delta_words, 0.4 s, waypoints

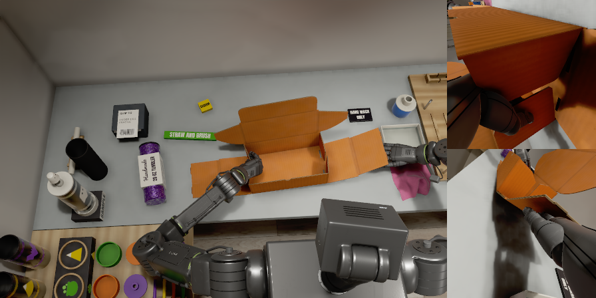R 499 1265 514, -18 98 6, -94 -19 29, 25, tips 46 87 62, 23 121 81, 4 129 86, -15 122 82, -33 101 74. L 36 1275 542, -9 61 78, -100 -5 -8, 0, tips 14 -32 104, 17 -43 106, 4 -41 104, -10 -37 101, -23 -39 92. Base. Camera 2113, -4 91 42, 100 5 0

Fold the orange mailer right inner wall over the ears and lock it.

R left 57 up 54 away 15 ccw 12 tipleft 2 close 1t500500501i499500500m500500500r500500500l500501498 L down 2 away 1 tipaway 1t502471484i499521490m500504498r501504498l500500500 B500500500
